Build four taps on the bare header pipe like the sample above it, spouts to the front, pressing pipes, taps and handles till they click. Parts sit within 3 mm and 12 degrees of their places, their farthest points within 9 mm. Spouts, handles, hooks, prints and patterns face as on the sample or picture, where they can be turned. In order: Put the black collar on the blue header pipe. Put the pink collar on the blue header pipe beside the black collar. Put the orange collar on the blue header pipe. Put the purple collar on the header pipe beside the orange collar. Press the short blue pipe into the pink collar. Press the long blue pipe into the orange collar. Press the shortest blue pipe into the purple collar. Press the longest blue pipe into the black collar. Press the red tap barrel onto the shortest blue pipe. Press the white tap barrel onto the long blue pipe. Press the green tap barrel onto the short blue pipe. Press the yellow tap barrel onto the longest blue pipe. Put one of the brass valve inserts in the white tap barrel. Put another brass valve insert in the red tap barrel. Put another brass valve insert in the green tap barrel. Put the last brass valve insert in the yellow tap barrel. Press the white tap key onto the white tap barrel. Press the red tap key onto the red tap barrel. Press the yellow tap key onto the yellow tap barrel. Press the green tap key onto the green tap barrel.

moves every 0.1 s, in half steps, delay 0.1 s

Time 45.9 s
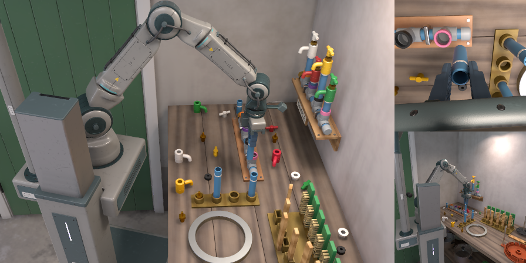C540 R547745526499600500509500400022e475636533

R516498535500504500500
R507502514
hold
R500500500
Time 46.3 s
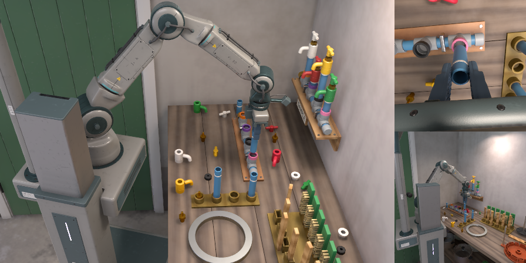C540 R551744532499600500505500400022e477638538

hold
hold
R500510500
R502520500
R502526500
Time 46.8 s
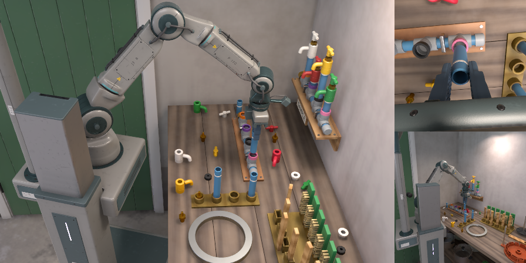C540 R551747532499600500505500400022e478639538

R502524500
R500520500
R500520500
R500522500
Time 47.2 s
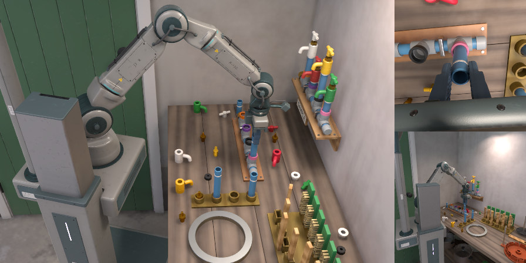C540 R551751532499600500505500400022e480641538

R500522500
R500520502
R500520500
R500520500
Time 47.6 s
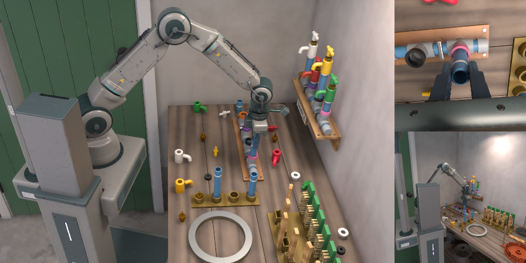C540 R551755532499600500506500400022e481643539

R500522500
R500524500
R500532500
R500534500500500500500e510514509
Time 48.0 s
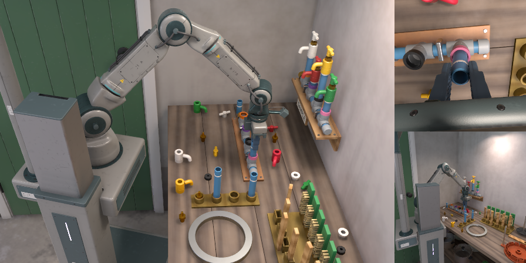C540 R551757532500600500506500400022e483644539

hold
hold
hold
R502516500
R502504500
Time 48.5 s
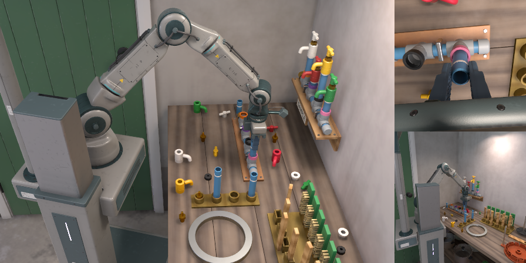C540 R551757532500600500506500400022e482644539

R502500500
R502500500500500502514
hold
hold
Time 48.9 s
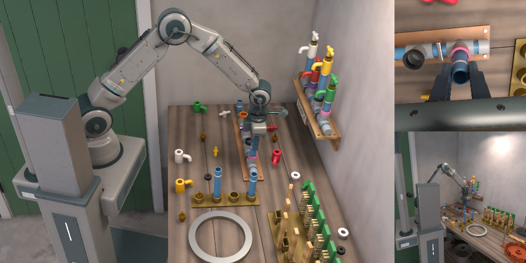C540 R551757532500600500505500400027e482644539

hold
R498498500
R500486500
R500470500
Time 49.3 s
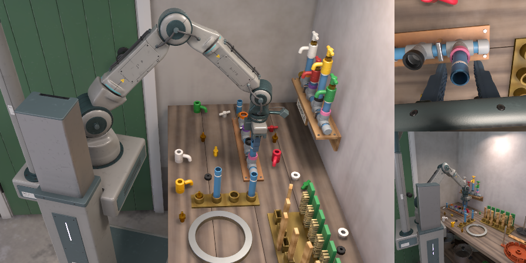C540 R551756532500600500505500400036e482644539

R498458492
R497454478
R495462446
R490478417500500500505
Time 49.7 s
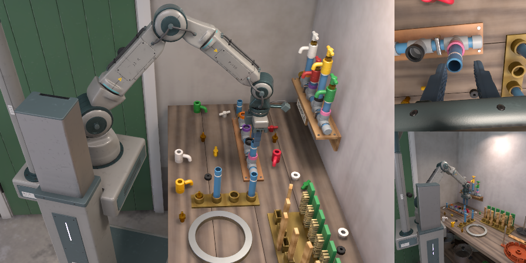C540 R551748529500600500506500400036e479640538

R489498399
R490510397
R491508399
R491504407
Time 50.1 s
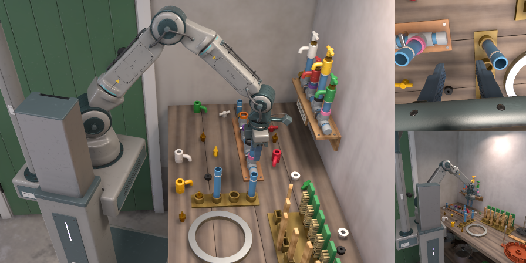C540 R548748508500600500506500400041e479638528

R492504431
R494508458
R499506482
hold
